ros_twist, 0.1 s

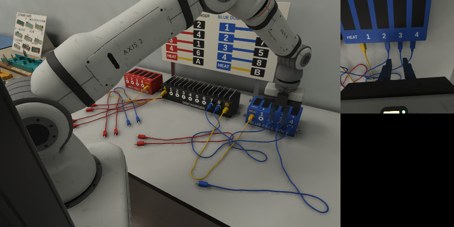R 243 -645 849, 0 0 -100, -68 -74 0, 26. Base. Camera -309 -173 1316, 82 -15 -56, -21 -98 -4

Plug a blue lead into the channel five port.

twist: {linear: {x: -0.092, y: 0.208, z: -0.014}, angular: {x: -0.02, y: -0.01, z: 1.29}}
gripper: {position: 0.026}
cmd_vel: {linear: {x: 0.000, y: 0.000}, angular: {z: 0.00}}
